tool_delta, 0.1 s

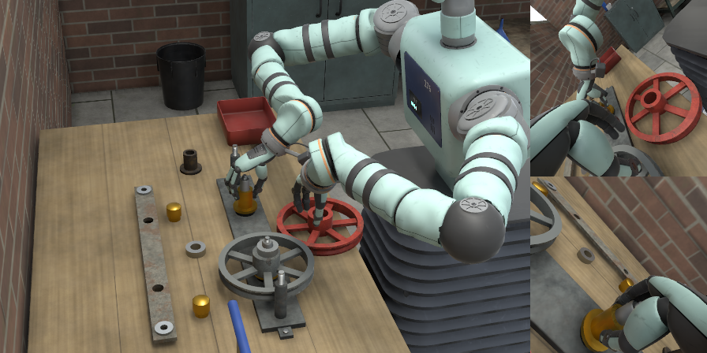R -39 914 1377, -11 99 -2, -97 -12 -21, 23, tips 12 20 104, 18 57 105, 3 56 105. L 87 847 1212, 0 100 0, 39 0 -92, 39, tips 13 -14 104, 18 -65 105, 3 -64 105. Base. Camera 970, 0 53 85, 100 0 0

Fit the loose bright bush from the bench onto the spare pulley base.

R500500500500500499485t501505499i500497499m500498499 L500500500500500500501t500500500i500500500 B500500500
